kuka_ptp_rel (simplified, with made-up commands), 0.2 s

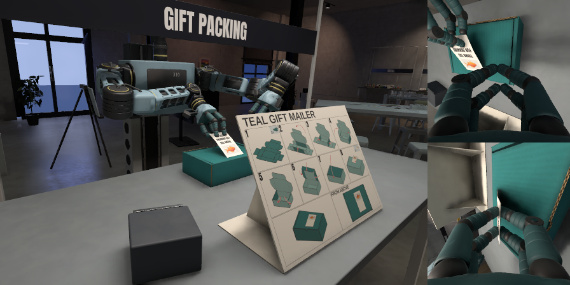R joints 76 20 -89 123 22 -103 -87, 473 -1 131, 82 0 -57, -57 -2 -82, 0, tips 19 -4 130, 19 5 130, -19 4 130, -19 -5 129. L joints 78 30 -60 70 98 -101 -52, 538 120 158, -18 -42 -89, 1 90 -43, 0, tips 18 5 131, 19 -9 130, -19 -4 130, -19 10 130. Torso joints 600. Base. Camera 1166 -608 349, -74 62 -26, 64 77 3

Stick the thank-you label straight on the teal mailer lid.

R: PTP_REL {A1 -0.71, A2 -0.03, A3 -0.56, A4 0.05, A5 -0.14, A6 0.09, A7 0.46}
L: PTP_REL {A1 -0.55, A2 -3.47, A3 -0.84, A4 -0.79, A5 -1.31, A6 2.00, A7 1.78}
